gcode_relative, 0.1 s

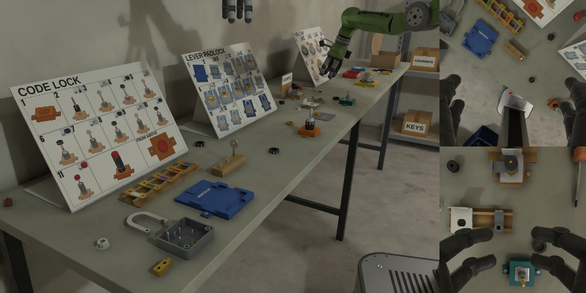R 409 -494 111, 28 -7 -96, -28 -96 -1, 42, tips 18 -29 131, 18 29 131, -18 29 131, -18 -28 130. L 671 279 404, 0 0 -100, 31 -95 0, 126, tips 18 74 147, 18 -74 147, -18 -74 147, -18 74 147. Base. Camera 494 1205 455, 21 -90 -38, -97 -23 0

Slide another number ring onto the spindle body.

T1 G91 G1 X-7.5 Y-12.1 Z-2.8 A-0.7 B-2.0 C-1.4 S41.2
T2 G91 G1 X-0.3 Y-0.2 Z0.2
